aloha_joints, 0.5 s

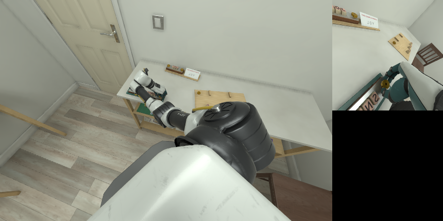R joints 36 6 50 -26 -106 122, 472 -386 42, 0 0 -100, -64 -77 0, 20, tips 15 29 124, 24 65 125, 6 64 125, -10 42 56, -22 42 51. Torso joints 420. Base. Head -43 58. Camera 45 -50 708, 38 -36 -85, -68 -73 0
[0.626, 0.108, 0.864, -0.447, -1.854, 2.135, 0.21, 0.015, 0.029, 0.124, 0.024, 0.065, 0.125, 0.006, 0.064, 0.125, -0.010, 0.042, 0.056, -0.022, 0.042, 0.051, 0.420, 0.000, 0.000, 0.000, -0.746, 1.018]

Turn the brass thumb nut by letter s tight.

[0.765, 0.132, 0.641, -0.313, -1.912, 2.426, 0.05, 0.017, 0.043, 0.120, 0.023, 0.058, 0.123, 0.006, 0.057, 0.122, -0.011, 0.042, 0.056, -0.021, 0.041, 0.052, 0.420, 0.000, 0.000, 0.000, -0.747, 1.017]
